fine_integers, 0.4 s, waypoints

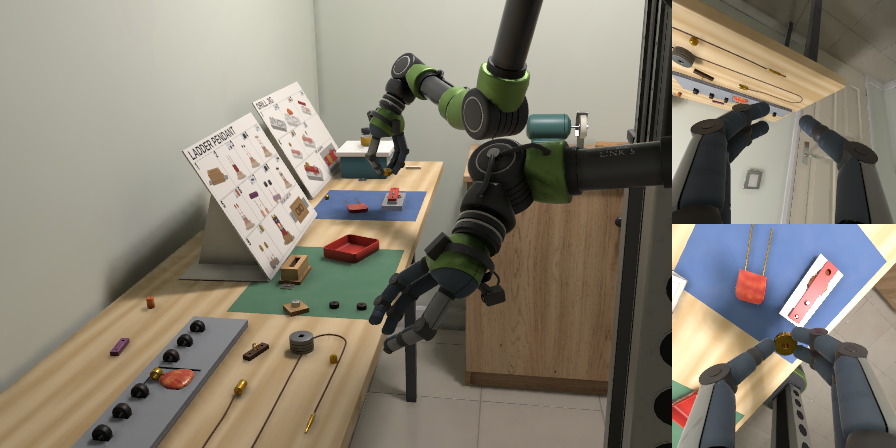R 415 -583 116, 5 -13 -99, -72 -70 5, 17, tips 0 -18 145, 12 16 147, -12 17 147. L 260 317 143, 68 18 -71, -35 93 -10, 32, tips 0 25 145, 12 -24 147, -12 -24 146. Base. Camera 126 1087 542, 23 -92 -32, -97 -23 -5
41456,-58343,11644,28022,-11764,1493,1726,0,-1777,14541,1151,1632,14662,-1152,1684,14690,25979,31706,14291,-4706,23078,591,3187,0,2527,14537,1152,-2363,14663,-1152,-2376,14636,0,0,0

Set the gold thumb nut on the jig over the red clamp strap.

41366,-64061,9793,29235,-11406,35,350,0,-945,14223,1151,960,14457,-1152,936,14467,25979,31713,14290,-4720,23081,584,3253,0,2522,14541,1151,-2394,14671,-1152,-2417,14626,11,57,0
